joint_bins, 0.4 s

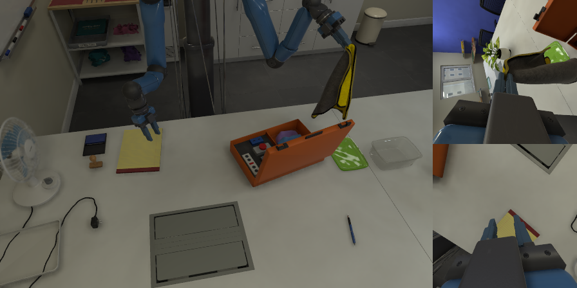R joints 18 7 111 17 -108 -57, 487 -285 234, 22 22 -95, 71 -70 0, 39. L joints 49 22 144 13 -106 -94, 423 545 556, 71 50 -50, -40 -29 -87, 6. Torso joints 776. Base. Camera 1443 -162 1182, -67 11 -74, 17 99 0

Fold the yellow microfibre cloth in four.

128 128 128 128 128 128 105 128 128 128 128 128 128 19 128 128 128 128
